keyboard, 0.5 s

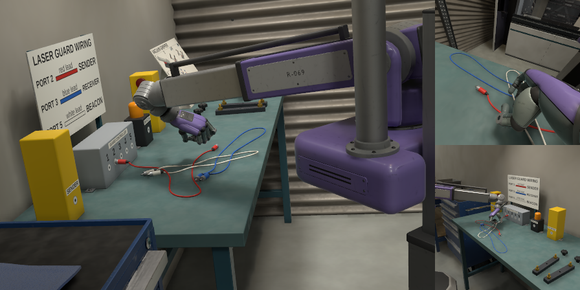R -104 473 1600, 8 90 42, 98 0 -19, 11, tips 17 27 104, 17 69 106, 6 37 86, -8 32 78, -18 32 70. Base. Camera 527, -3 29 96, 99 11 0

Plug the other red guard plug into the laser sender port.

> d16 f19 w24 k1 e8 x1
